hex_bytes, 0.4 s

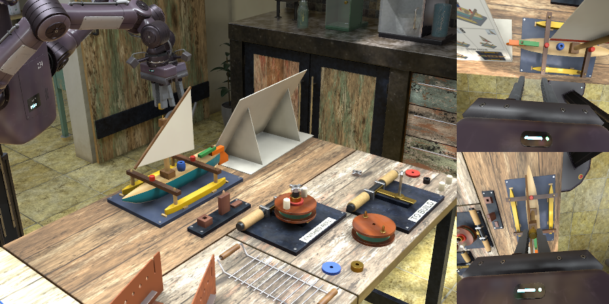R -216 560 1579, 0 100 0, -75 0 66, 16. L -189 624 1775, 17 97 -15, -66 0 -75, 34. Base. Camera 1677, -1 42 91, 100 3 0

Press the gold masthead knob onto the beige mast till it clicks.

7E18068798178127FEFFF800800800800800800B01800800800
